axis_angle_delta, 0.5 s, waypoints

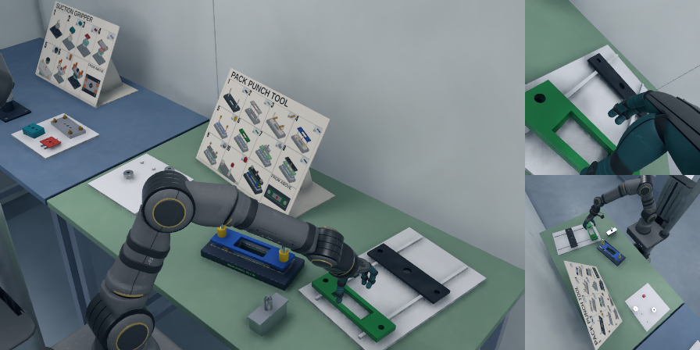R 495 -226 71, 0 0 -100, 98 -18 0, 68, tips 13 -1 105, 21 80 106, 6 79 105. Base. Camera -319 -734 1013, 60 57 -56, 69 -73 -1

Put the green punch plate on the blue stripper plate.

position: 0.4 0.1 -4.2; rotation: -0.70 -0.39 0.60 0.8; gripper: 6.8; thumb: 0.0 0.0 0.0; middle: 0.0 0.0 0.0
base: 0.0 0.0 0.0
